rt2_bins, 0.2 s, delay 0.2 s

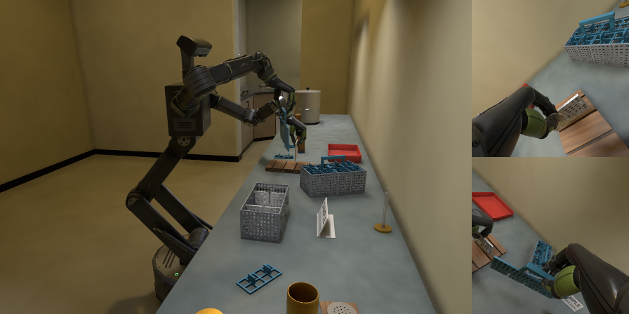R 469 -264 340, 3 1 -100, 100 1 3, 7, tips 16 32 125, 25 52 126, 4 54 125, -12 55 121, -27 51 109. L 556 -9 131, -1 1 -100, -97 24 1, 0, tips 16 -38 124, 24 -52 125, 8 -51 125, -9 -40 59, -21 -39 53. Base. Camera 355 -1566 530, -7 96 -29, 100 6 -3

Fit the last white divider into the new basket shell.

0 129 132 129 131 128 135 255 128 128 128 128 128 128 128 128 128 128 128 128 128 128 128 124 129 146 126 127 102 255 128 128 128 128 128 128 128 128 128 127 127 127 128 128 128 128 128 128
